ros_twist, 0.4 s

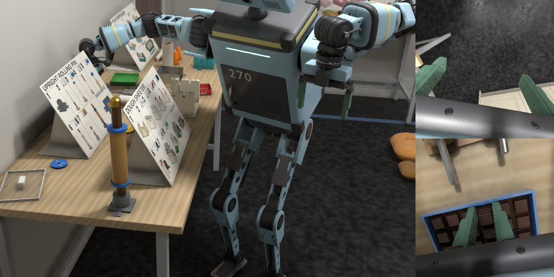R 133 -749 37, -9 19 -98, 91 42 -1, 24. L 462 388 363, 0 0 -100, 0 100 0, 110. Base. Camera 1654 778 887, -76 -47 -45, -54 84 3

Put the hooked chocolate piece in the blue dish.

right_twist: {linear: {x: 0.000, y: 0.000, z: 0.000}, angular: {x: 0.00, y: 0.00, z: 0.00}}
right_gripper: {position: 0.039}
left_twist: {linear: {x: 0.000, y: 0.000, z: 0.000}, angular: {x: 0.00, y: 0.00, z: 0.00}}
left_gripper: {position: 0.110}
cmd_vel: {linear: {x: 0.000, y: 0.000}, angular: {z: 0.000}}
